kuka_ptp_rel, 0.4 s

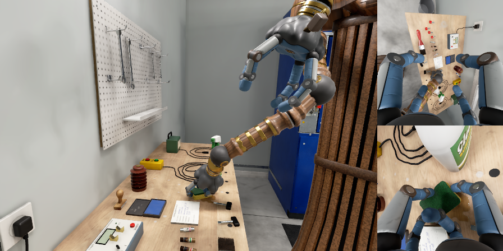R joints -40 54 117 66 77 45 88, 598 -403 19, -14 -54 -83, 21 80 -55, 0, tips 0 -34 179, 50 -1 179, 0 -26 113, -51 -1 179. L joints 33 77 -83 105 -112 74 67, 734 -27 501, 30 -35 -89, 95 -1 33, 111, tips 0 65 179, 65 0 179, 0 -65 179, -65 0 178. Torso joints 692. Camera 1174 264 519, -58 -79 -20, -80 59 1

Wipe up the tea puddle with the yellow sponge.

R: PTP_REL {A1 -4.94, A2 0.74, A3 3.00, A4 4.01, A5 1.14, A6 -0.57, A7 -0.02}
R: GRIP(0.1)
L: GRIP(111.5)
